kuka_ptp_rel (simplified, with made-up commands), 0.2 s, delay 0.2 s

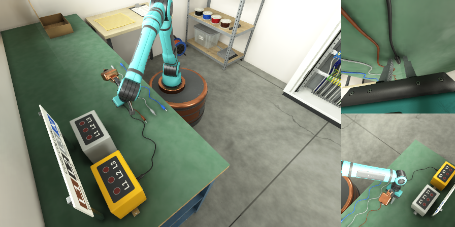R joints -59 18 92 -30 92 128, 508 533 17, 26 -54 -80, 90 44 0, 28. Camera 432 1234 695, -18 -62 -77, -96 29 -1

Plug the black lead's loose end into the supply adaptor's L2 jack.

PTP_REL {A1 0.04, A2 0.04, A3 -0.10, A4 0.01, A5 0.08, A6 -0.08}
GRIP(0.3)
